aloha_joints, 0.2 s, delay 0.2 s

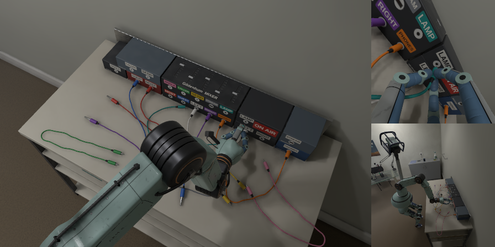R joints 21 54 104 -24 -64 69, 642 -177 83, 97 0 -26, 13 -86 49, 6, tips 0 -10 145, 9 4 144, -10 7 145. Torso joints 234. Base. Camera 63 -262 1046, 46 24 -86, 48 -88 2
[0.369, 0.939, 1.808, -0.416, -1.111, 1.201, 0.04, 0.000, -0.010, 0.145, 0.009, 0.004, 0.144, -0.010, 0.007, 0.145, 0.234, 0.000, 0.000, 0.000]

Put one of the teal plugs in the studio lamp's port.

[0.370, 0.944, 1.791, -0.428, -1.102, 1.208, 0.00, -0.001, 0.004, 0.137, -0.010, -0.005, 0.131, 0.008, -0.006, 0.133, 0.234, 0.000, 0.000, 0.000]
